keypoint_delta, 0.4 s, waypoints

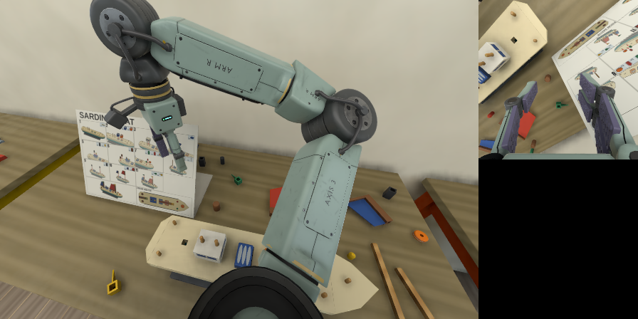R -155 279 298, -1 100 -2, -62 1 78, 62. Base. Head 12 44. Camera 1333, 0 70 72, 100 0 0

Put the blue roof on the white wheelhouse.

R501499499499501500499501500 B511510500
